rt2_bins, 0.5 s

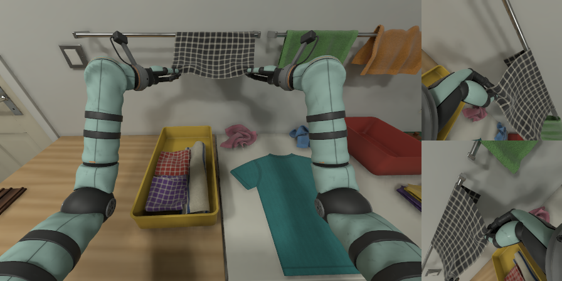R 718 -119 382, 39 92 7, 82 -32 -48, 0, tips 14 38 102, 19 47 105, 5 41 102. L 721 104 382, 39 -92 7, -82 -32 47, 0, tips 13 -41 101, 17 -46 104, 3 -41 102. Base. Head 0 24. Camera 207 0 498, 80 0 -60, 0 -100 0

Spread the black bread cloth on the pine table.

0 91 128 131 146 141 152 255 128 129 127 128 128 128 128 128 128 91 128 132 111 141 103 255 128 128 128 128 129 128 128 128 128 128 128 128 128 128
